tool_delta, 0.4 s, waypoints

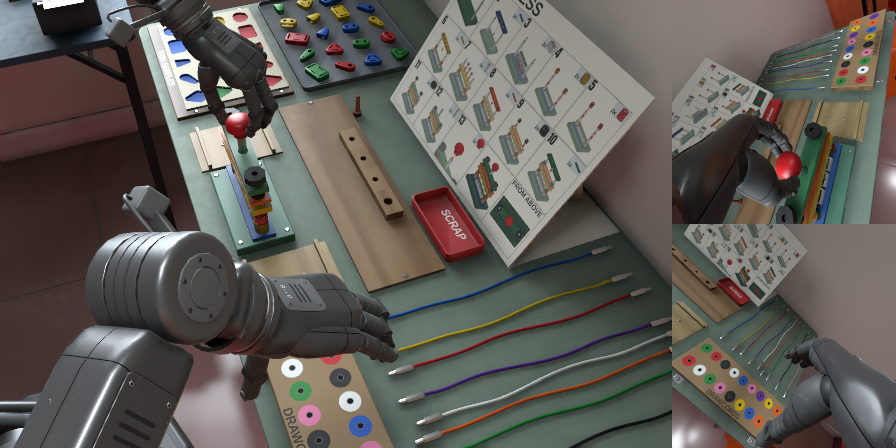R -29 538 323, 0 100 0, 86 0 51, 96, tips 15 -12 123, 21 106 124, 4 106 125, -13 107 122, -28 104 102. L -140 607 739, 1 100 -1, -92 1 40, 31, tips 15 -23 124, 24 -69 125, 6 -69 125, -10 -42 56, -22 -42 51. Camera 784, -1 74 67, 100 1 0

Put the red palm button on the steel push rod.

R500500500 L501500504500500500485t501483496i499509498m499509497r500500500l501501501
